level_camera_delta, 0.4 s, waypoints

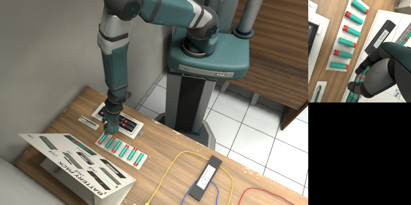R -235 892 471, -61 72 33, 23 56 -80, 11, tips 15 29 124, 15 65 125, 6 44 74. Base. Camera 1832, -1 83 55, 100 2 0

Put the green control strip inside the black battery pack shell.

R457531574501522499501t500500500i500500500m500500500 B500500500
